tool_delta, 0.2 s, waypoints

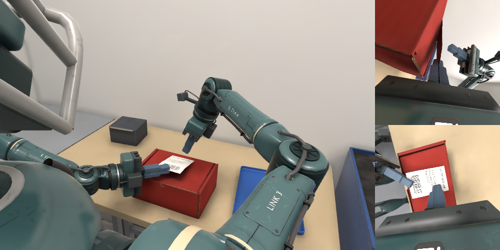R 7 412 686, -35 93 14, 39 1 92, 0. L -55 445 626, 91 9 40, 5 -99 12, 0. Base. Camera 561, 1 44 90, 100 -2 0

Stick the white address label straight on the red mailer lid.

R512503538500500500500 L500499500 B500500500
